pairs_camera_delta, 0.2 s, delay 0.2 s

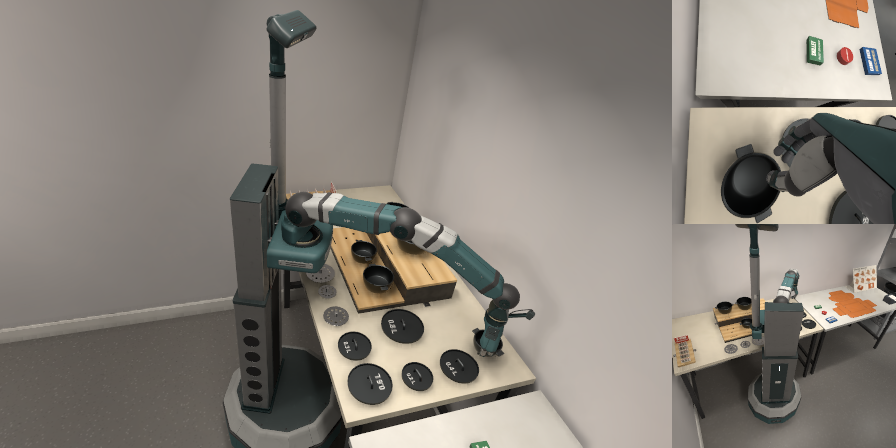R 501 389 1351, 22 37 90, -45 86 -24, 22, tips 15 28 124, 24 65 125, 7 66 125. Base. Camera 1151, 7 -82 -57

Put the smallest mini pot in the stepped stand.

position x=+3 y=+7 z=-1 rotation rx=+0.6 ry=-6.1 rz=-4.9 grip=-1 thumb thumb_x=+0 thumb_y=+0 thumb_z=+0 index index_x=+0 index_y=+0 index_z=+0 middle middle_x=+0 middle_y=-1 middle_z=+0 | base forward=+0 left=+0 turn_left=+0.0
